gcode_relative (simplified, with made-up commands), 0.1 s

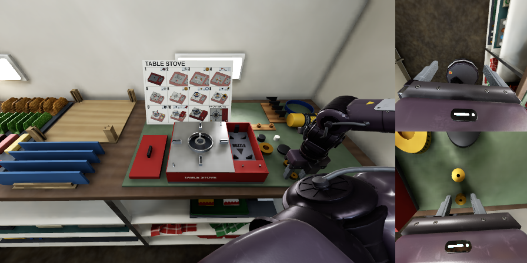R 170 -518 25, 0 0 -100, -58 -81 0, 46. L 354 448 162, 0 0 -100, 71 -71 0, 110. Base. Head -36 43. Camera 119 -49 539, 59 -43 -68, -59 -81 0

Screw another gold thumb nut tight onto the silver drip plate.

T1 G91 G1 X-0.1 Y0.2 Z-0.5 A0.0 B0.0 C0.0 S5.6
